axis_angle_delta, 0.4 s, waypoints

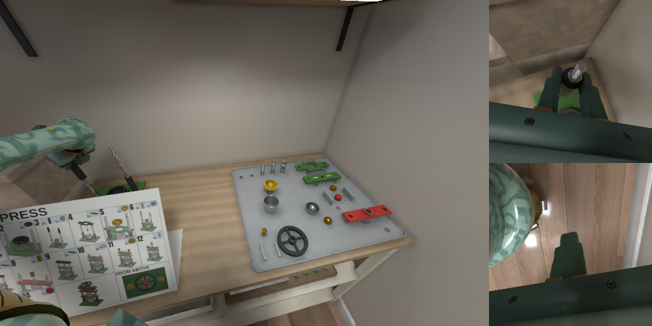R 151 -289 466, 19 -5 -98, 66 -73 17, 0. L 369 791 1039, -4 70 -71, 100 5 0, 23. Base. Head 20 38. Camera 137 30 1416, 74 27 -61, 34 -94 0

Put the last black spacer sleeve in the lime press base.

right position: 0.0 0.0 0.0
left position: -0.1 0.0 -6.2; rotation: -0.78 0.62 -0.02 0.2; gripper: 2.1
base: 0.0 0.0 0.0
